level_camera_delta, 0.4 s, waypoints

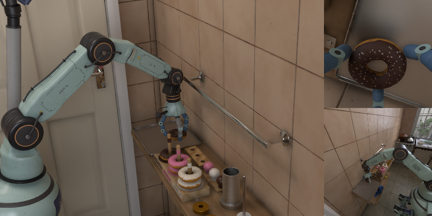R 4 856 1671, 4 100 -3, -24 3 97, 77, tips 0 -47 146, 40 23 147, -40 23 147. Base. Camera 903, -3 40 91, 100 7 0

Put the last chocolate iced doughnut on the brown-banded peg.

R451453460500507501485t500503500i497498500m504498499 B500500500
